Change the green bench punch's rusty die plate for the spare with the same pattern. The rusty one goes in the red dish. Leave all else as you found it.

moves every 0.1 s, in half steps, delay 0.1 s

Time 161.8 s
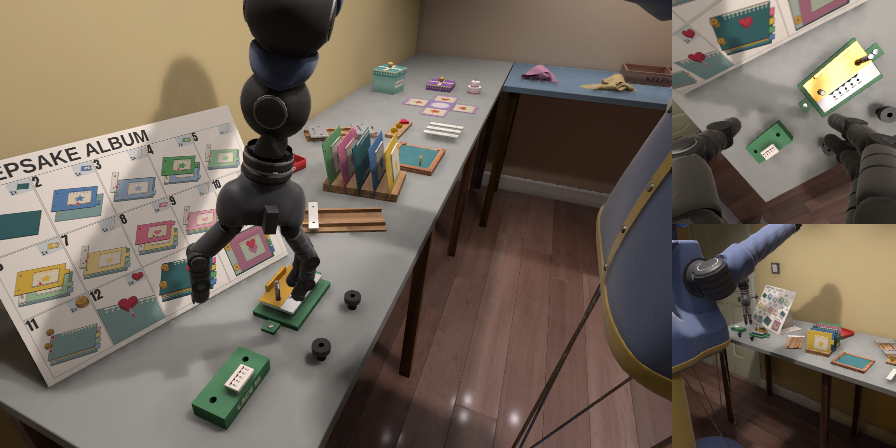C533 R470600363480598498590520539113t500431677i515567678m485567678e515455451

R495498462508474502500e487490452
R495498462508474502500e489488451
R497498461509474500500
R498498462508474498500
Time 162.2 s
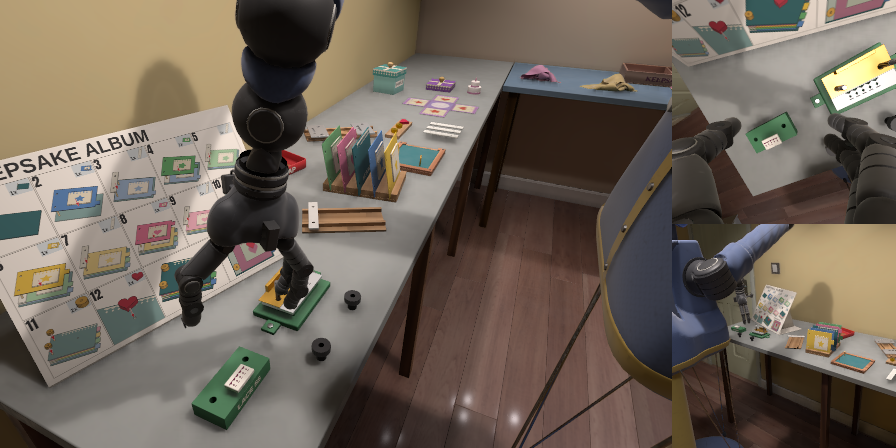C533 R468600356479598499581518556113t500431677i515567678m485567678e513453441

R495498462508474498500
R493500463510474497500
R496504463510472497500
R496508463511468496500
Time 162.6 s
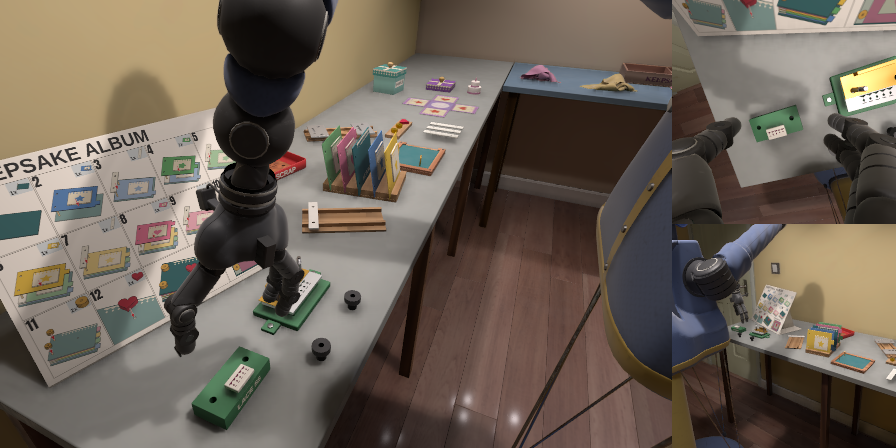C533 R467600348481598502569512572114t500431677i515567678m485567678e511452431

R497516470511466496500
R497522474511466496500
R499526482509470495500
R499524489507476496500e489520476
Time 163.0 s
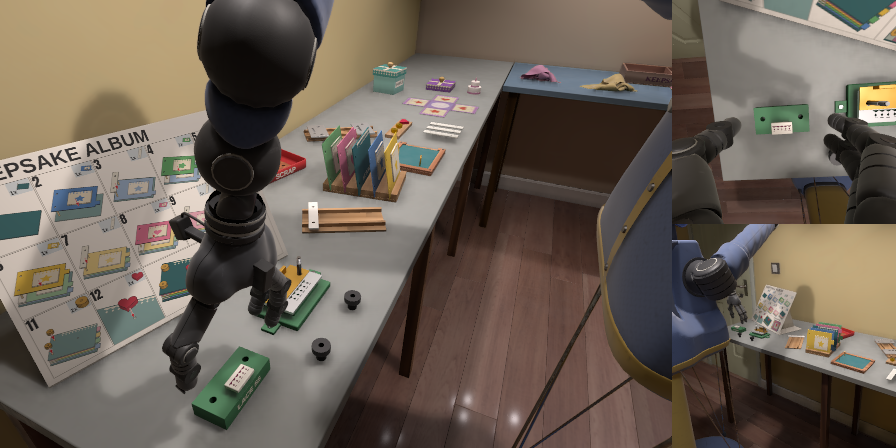C533 R466604342483598506549503587114t500431677i515567678m485567678e509452419

R501516497505486497500e490522494
R502506499502494499500
hold
hold
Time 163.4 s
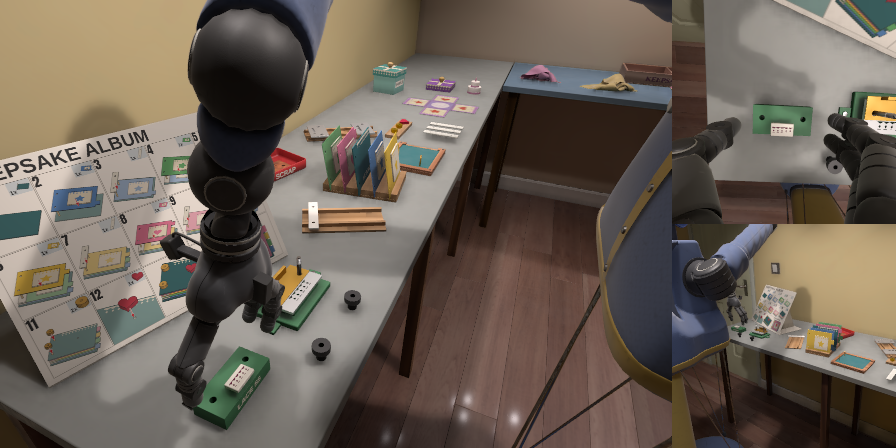C533 R466608342485599507541500591114t500431677i515567678m485567678e507455416

hold
hold
R501508497
R501520497501498502500
R501536497e481548508
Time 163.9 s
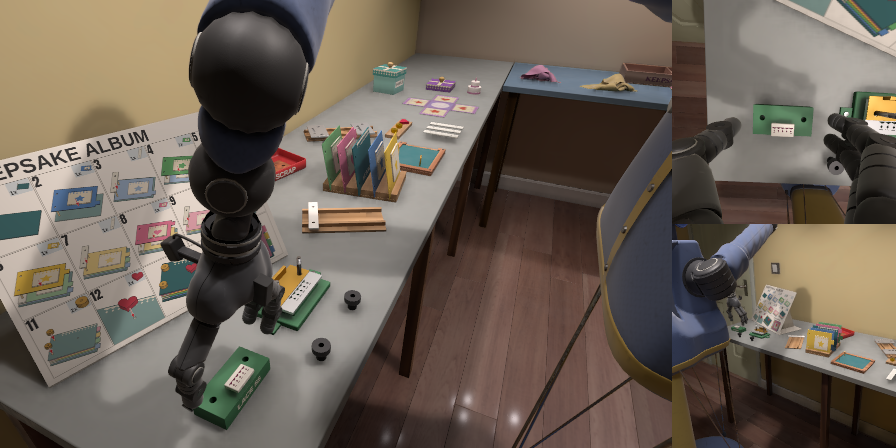C533 R466609342484599507541500591114t500431677i515567678m485567678e507456416

R501544497e475570521
R502546499e477566517
R503536501500500500500
R502524499e489534506
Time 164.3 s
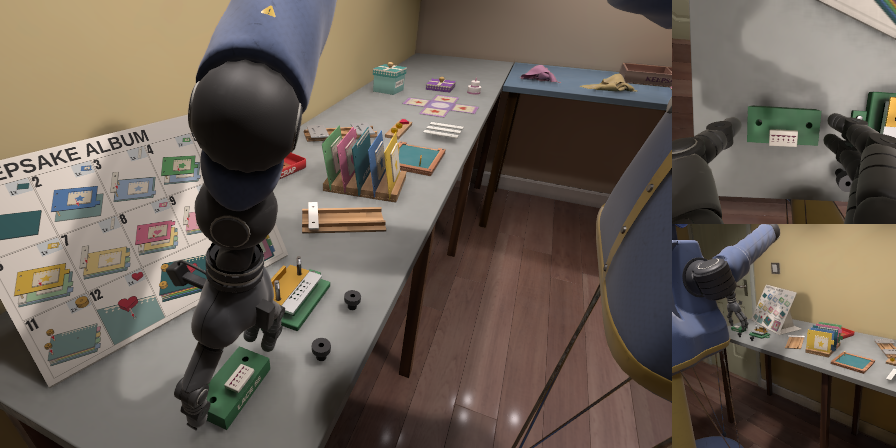C533 R466618342484598507541500591114t500431677i515567678m485567678e503467418

R501514497e491534512
R502508499
hold
hold
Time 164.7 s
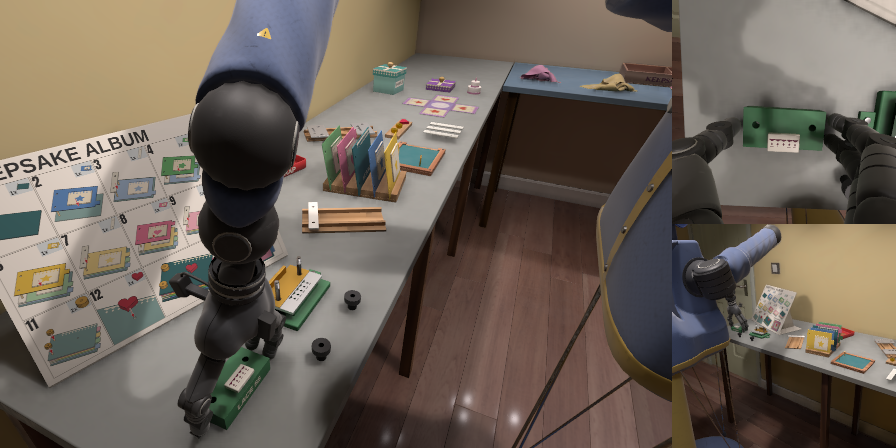C533 R466621342484598507540500591114t500431677i515567678m485567678e501472419

hold
Rt500508500i500495500m500493500
Rm500491500
Rt500506500i500494500m500496500
Rt500497500i500494500m500496500
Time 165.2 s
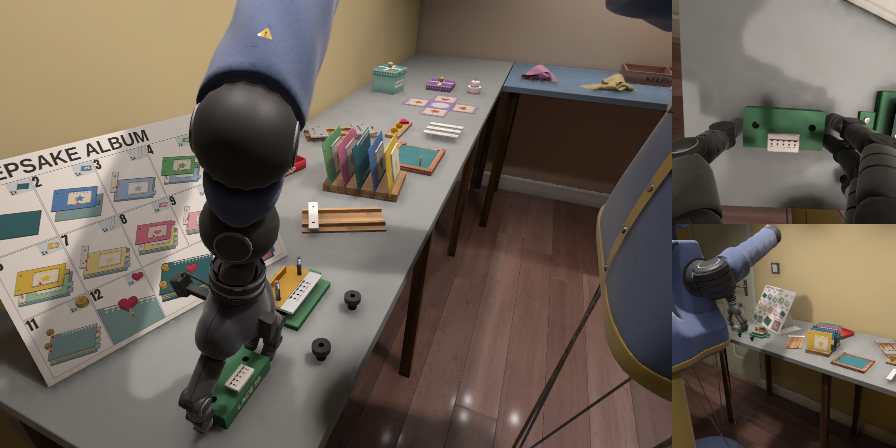C533 R466621342484598507540500591103t500437677i515563678m485561678e501472420

Ri500499500m500500499
Rt500510501i500492501m500491500
Rt500525499i500482500m500482499
Rt500536496i500473498m500472498
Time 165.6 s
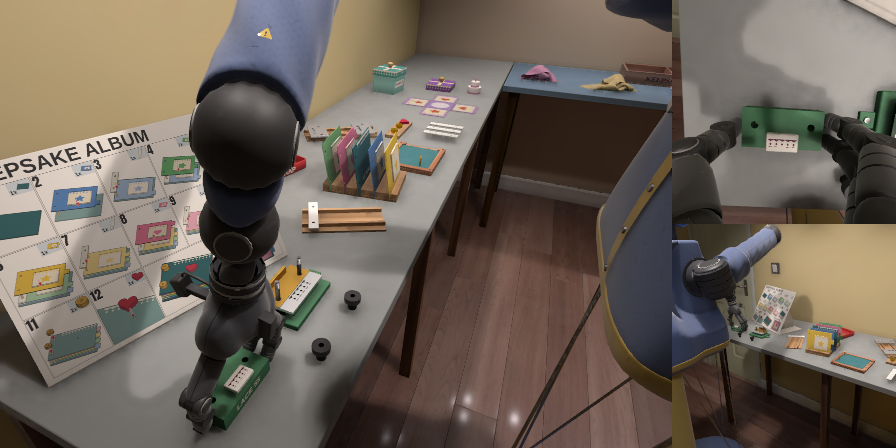C533 R466621342484598507540500591102t500436677i515560678m485560678e501472420

R502492499t500532496m500474498
R502484499t500530497i500475498
R502466499t500526498i500479499m500479499
R502446499t500521498i500482499m500482499
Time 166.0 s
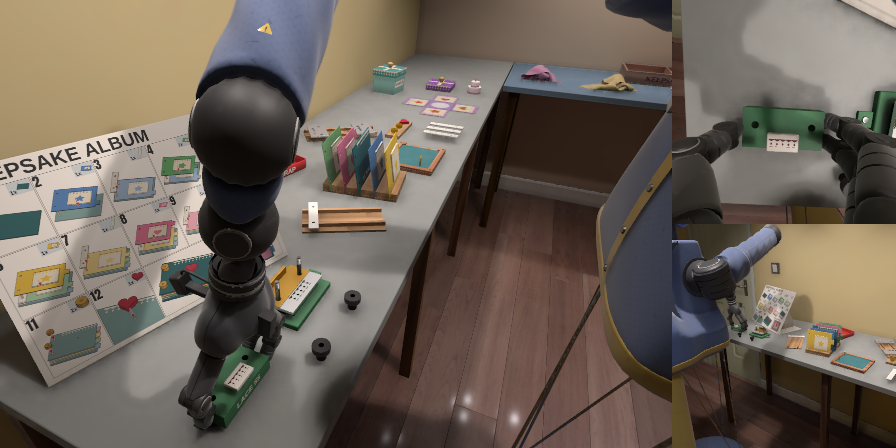C533 R466620342484598507540500591098t500438677i515559678m485558678e501471420

R504422503t500518499i500485499m500485499
R507404512t500515500i500487500m500487500
R516408534t500514500i500489500m500488500
R530434563t500512500i500490500m500490500
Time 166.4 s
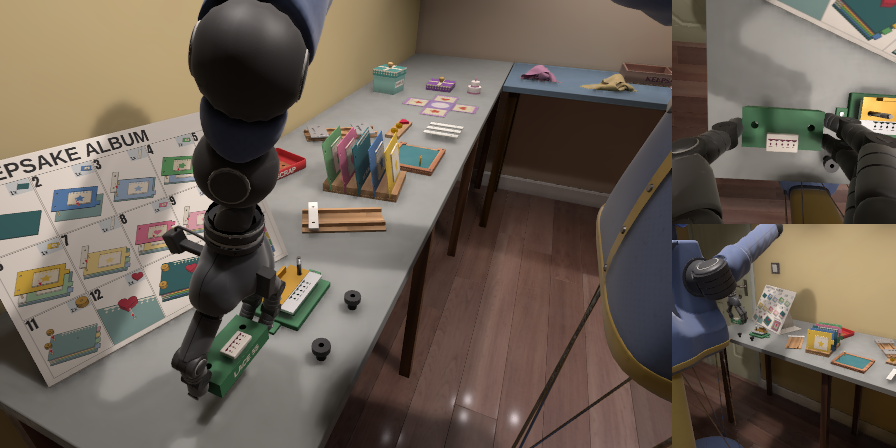C533 R467603343484598507540500591098t500437677i515558678m485558678e505462423

R542466584t500511500i500491500e532466583
R544484597t500510500i500492500m500491500e533478589
R546494600m500492500e534486591
R547496598t500510500i500493500e536490590
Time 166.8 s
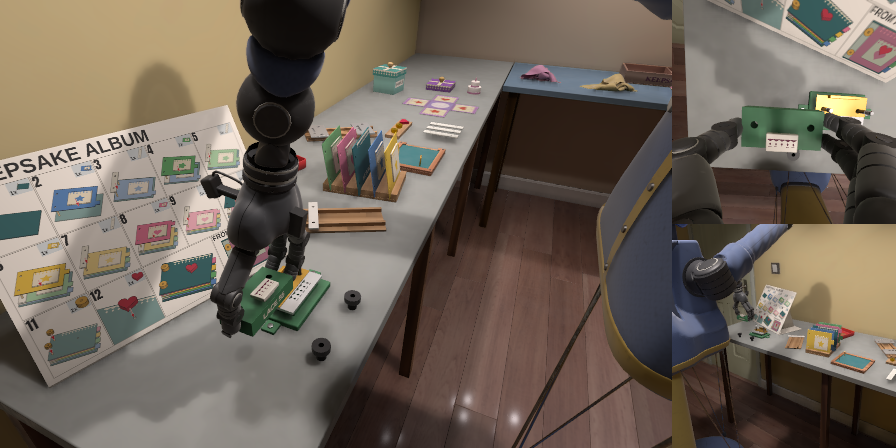C533 R475597361484598507540500591099t500437677i515558678m485558678e512453439

R546496593e538490586
R543498586502502499500t500510500e537494580
R534500570e530500563
R522500545e519502542
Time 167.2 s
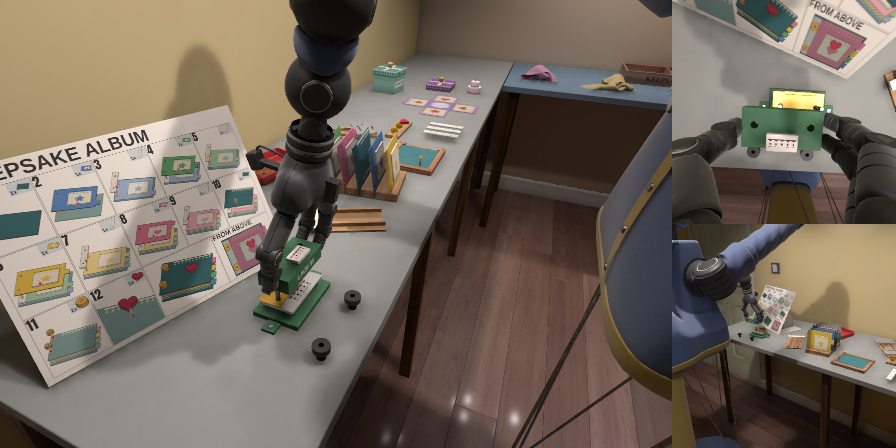C533 R484598381483598507541500591099t500437677i515558678m485558678e520451458

R512500521e510502522
Re503502510
hold
hold
